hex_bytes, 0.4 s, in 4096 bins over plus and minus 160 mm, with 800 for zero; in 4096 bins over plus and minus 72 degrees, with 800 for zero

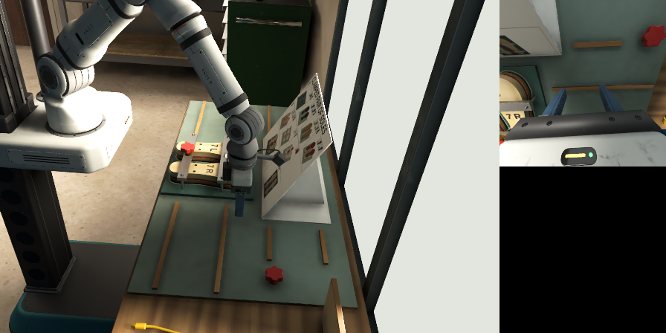R 15 701 843, -1 100 1, 1 1 -100, 64. Base. Camera 811, 3 57 82, 100 -6 0

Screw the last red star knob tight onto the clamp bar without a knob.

9D7BC98427FF7F83A56B8800800800
